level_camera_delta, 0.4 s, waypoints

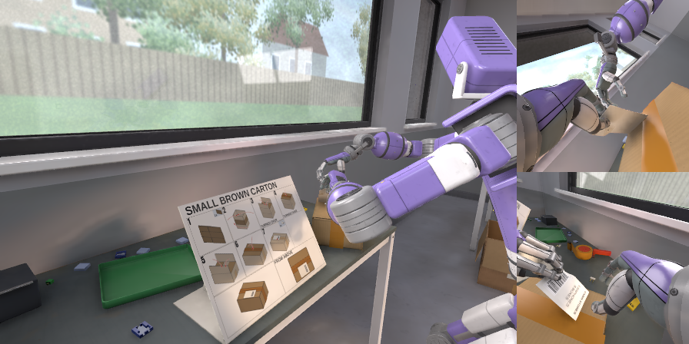R 299 291 1146, -21 92 -33, -96 -13 26, 45, tips 15 17 124, 21 76 125, 4 77 125, -12 77 122. L 272 296 1042, -23 57 78, -21 76 -62, 0, tips 15 -39 124, 21 -50 125, 4 -51 125, -13 -46 121. Base. Camera 477, 0 22 98, 100 -2 0

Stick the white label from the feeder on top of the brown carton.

R496527482500500500499t500501500m500500500r500500500 L495540485477500507500t500492497i499507497m500503499r500499500 B500500500
